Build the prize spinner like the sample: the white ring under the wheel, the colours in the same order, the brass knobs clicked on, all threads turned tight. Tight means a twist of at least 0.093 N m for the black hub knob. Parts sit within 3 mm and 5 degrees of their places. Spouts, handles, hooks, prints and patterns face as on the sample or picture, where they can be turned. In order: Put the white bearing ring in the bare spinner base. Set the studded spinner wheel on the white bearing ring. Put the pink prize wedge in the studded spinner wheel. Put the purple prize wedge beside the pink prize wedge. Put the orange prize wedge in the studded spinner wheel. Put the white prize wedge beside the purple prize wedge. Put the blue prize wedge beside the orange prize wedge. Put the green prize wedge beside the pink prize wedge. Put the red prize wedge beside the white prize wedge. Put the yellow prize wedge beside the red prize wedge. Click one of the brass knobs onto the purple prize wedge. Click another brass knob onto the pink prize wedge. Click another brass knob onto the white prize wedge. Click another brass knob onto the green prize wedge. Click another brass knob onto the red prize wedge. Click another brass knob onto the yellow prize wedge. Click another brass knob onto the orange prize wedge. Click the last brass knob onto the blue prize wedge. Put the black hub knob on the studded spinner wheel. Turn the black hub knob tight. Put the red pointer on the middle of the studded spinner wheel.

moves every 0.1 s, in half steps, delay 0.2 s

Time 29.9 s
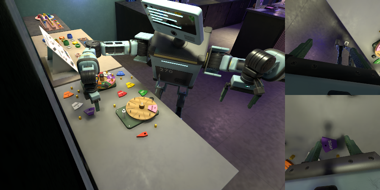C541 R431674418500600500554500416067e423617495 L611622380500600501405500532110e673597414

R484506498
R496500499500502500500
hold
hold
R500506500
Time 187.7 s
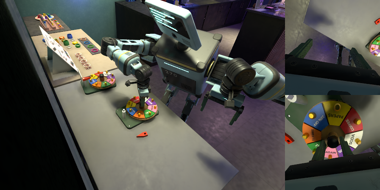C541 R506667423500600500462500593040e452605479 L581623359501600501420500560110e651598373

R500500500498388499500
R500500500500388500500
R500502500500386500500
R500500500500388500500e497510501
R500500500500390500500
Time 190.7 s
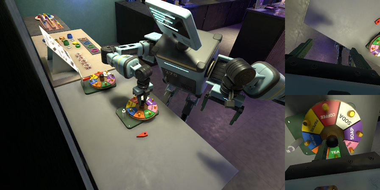C541 R506667423501600500579500561031e451617478 L582622360501600501420500560110e651598373

R498500499499590502500
R498500499500608500500
R498500499501612503500
R498500499501610503500e503488497
R498500499502612501500
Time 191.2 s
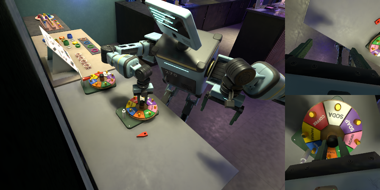C541 R506667423501600500600499500031e451616478 L581622359501600501420500560110e651598373

R498500499502612501500
R498500499502610501500e503486499
R498500499502610501500
R499500497502612501500
R501500498504614501500
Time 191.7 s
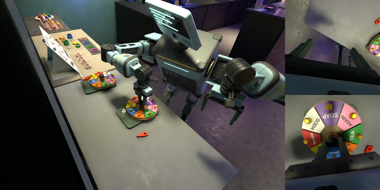C541 R506667423501600499552499414031e451613479 L581622360501600501420500560110e651598373

R501500498504612501500
R501500498503612499500e503486499
R499500497503612499500
R499500497503612499500
R499500497503612497500
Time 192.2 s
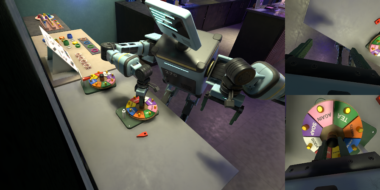C541 R506667424500600498452498412031e451610479 L581622360501600501420500560110e651598373

R499500497503612497500e504488500
R499500497503612497500
R499500497501612496500
R499500497501614496500
R499500497501612496500
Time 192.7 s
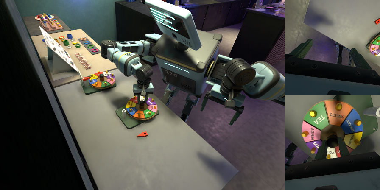C541 R506667424499600499400499497031e452608479 L582622360501600501420500560110e651598373

R499500497501612498500e501486503
R497500497499612497500
R497500497499614497500
R497500497499612497500e500488504
R497500497498612499500
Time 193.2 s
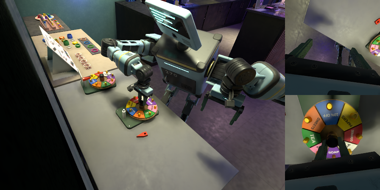C541 R506667424499600500447499585031e453605479 L582622360501600501420500560110e651598373

R497500497498612499500
R497500497498604499500
R497500497498566499500
hold
hold
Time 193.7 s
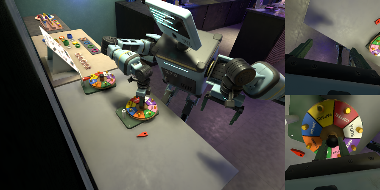C541 R506667424500600500541499591031e453602479 L582622360501600501420500560110e651598373

hold
R496500499497500501510
hold
hold
hold
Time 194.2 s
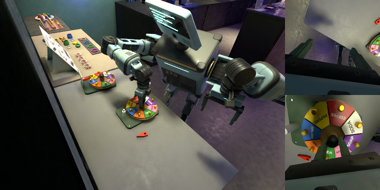C541 R506667423500600500545500589041e453602479 L581622359501600501420500560110e651598373

hold
hold
R500500500500454500500e500500500
R500500500500408500500
R500500500500388500500
R501500498501388498500e496512500
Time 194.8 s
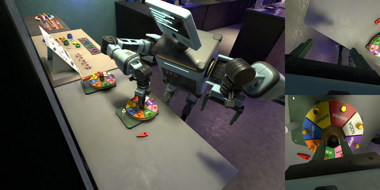C541 R506667423500600499524501597041e453603479 L581622359501600501420500560110e651598373

R500500500500388500500
R502500501498388499500
R502500501500388500500
R500500500500388500500e498510499
R500500500500388500500
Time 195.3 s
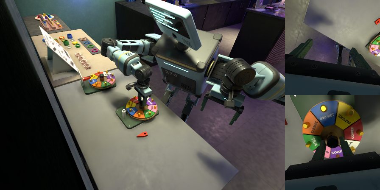C541 R506667423500600500428501570041e452607479 L581622359501600501420500560110e651598373

R500500500500388500500
R500500500498388499500e497508501
R500500500499388497500
R500500500501388498500
R500502500500388500500
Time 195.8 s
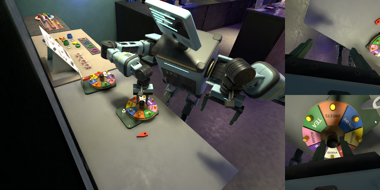C541 R506667423500600499404500473041e451609479 L581622359501600501420500560110e651598373

R500500500500388500500e497506501
R500500500500388500500
R500500500498390499500
R500500500498388499500e500504500
R498500499500388500500
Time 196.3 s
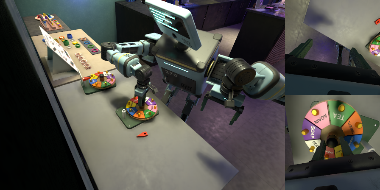C541 R506667423500600500475500403041e451612478 L581622360501600501420500560110e651598373

R500500500500388500500
R500500500500388500500
R500500500500388500500
R500500500500388500500e501506498
R500500500500388500500
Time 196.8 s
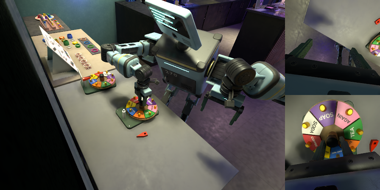C541 R506667423500600499571500429041e451615478 L581622359501600501420500560110e651598373

R500500500500388500500e500500500
R500500500501390498500
R500500500500388500500
R500500500500394500500
R500500500500434500500
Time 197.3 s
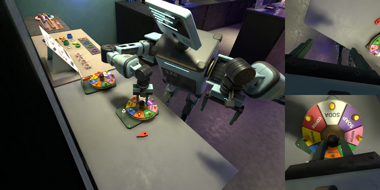C541 R506667423500600500597500525041e451616478 L581622359501600501420500560110e651598373

R500500500500476500500
hold
R500500500500500500479
hold
hold
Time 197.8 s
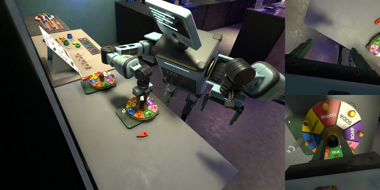C541 R506667423500600500579500561041e451617478 L581622359501600501420500560110e651598373

hold
R498500499500508500500
R498500499500548500500e499490502
R498500499500588500500
R498500499499610502500
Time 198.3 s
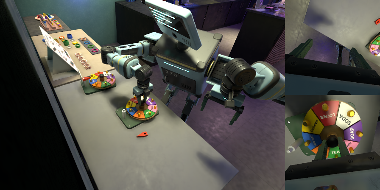C541 R506667423500600500583500556031e451616478 L582622359501600501420500560110e651598373

R498500499499614502500
R498500499500616500500
R498500499501626498500e502486501
R499500497500626500500
R500500500502624501500
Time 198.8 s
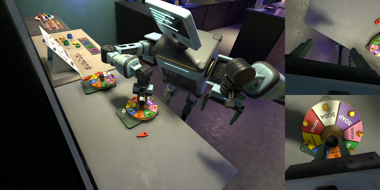C541 R506667423500600499594500465032e451615478 L581622359501600501420500560110e651598373

R500500500502626501500
R500500500500626500500
R502500501500624500500e499488504
R503500499500626500500
R503500499502622501500
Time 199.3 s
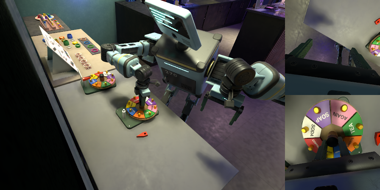C541 R505667423500600500517500401032e451613479 L581622360501600501420500560110e651598373

R503500497500628500500
R501500496500624500500e503486499
R501500496500622500500
R501500496500626500500
R499500497500624500500
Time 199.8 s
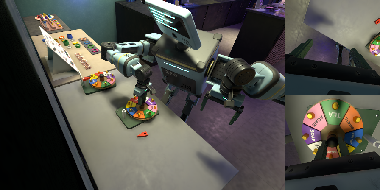C541 R506667424500600500424500435032e451610479 L581622360501600501420500560110e651598373

R499502497500626500500e501486503
R499502497502624501500
R499500497502624501500
R498500499500626500500
R500500500500624500500e500484504
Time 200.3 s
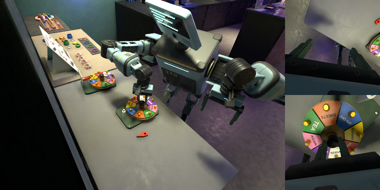C541 R506667423500600500405500532032e452607479 L582622360501600501420500560110e651598373

R500500500500626500500
R500500500500626500500
R502502501502626501500
R503502499501628498500e504482501
R503500499500616500500
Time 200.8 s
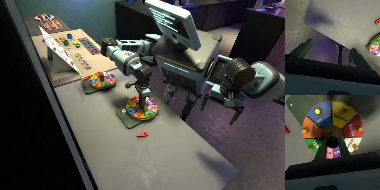C541 R505667423500600499480501598032e452604479 L581622360501600501420500560110e651598373

R503500499500580500500
R501500496502536501500
hold
R499500497500510500500
hold
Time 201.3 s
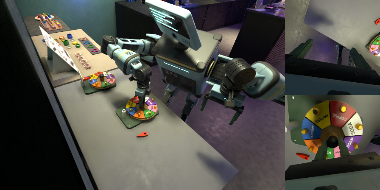C541 R506667424500600500541500591031e453602479 L581622360501600501420500560110e651598373

hold
R499500497500508500510
hold
hold
hold
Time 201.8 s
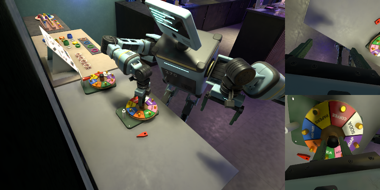C541 R506667423500600500544500590041e453602479 L581622359501600501420500560110e651598373

R502500501
hold
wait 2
R500490500
R501476498
R501460492500496500500
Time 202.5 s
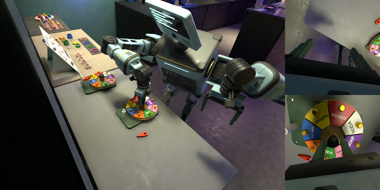C541 R506667423500600500545500589041e453601479 L581622359501600501420500560110e651598373

R502452484500492500495
R504466465500482500500
R507488447500470500500
R507502436500464500500
R508508433498464499500
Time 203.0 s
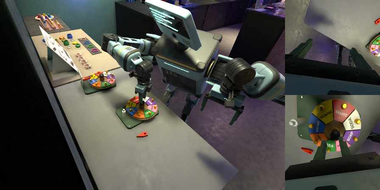C541 R507658418500600500536500593036e457599475 L581622360501600501420500560110e651598373

R508512433498464499500
R507516434500464500500
R507520434499464502500
R509524435497464501500
R507534436498464499500
